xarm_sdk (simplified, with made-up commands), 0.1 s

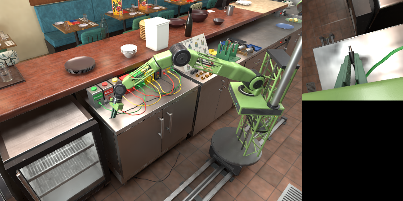R 1134 351 885, 28 28 -92, 70 -72 0, 12. Base. Camera 759 1443 1913, 6 -79 -61, -100 -7 -1
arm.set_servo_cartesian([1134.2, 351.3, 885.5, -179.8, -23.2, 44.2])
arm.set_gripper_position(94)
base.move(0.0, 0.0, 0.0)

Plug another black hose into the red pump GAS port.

arm.set_servo_cartesian([1134.2, 357.2, 933.3, -178.6, -23.1, 41.2])
arm.set_gripper_position(2)
base.move(0.0, -0.1, 0.0)
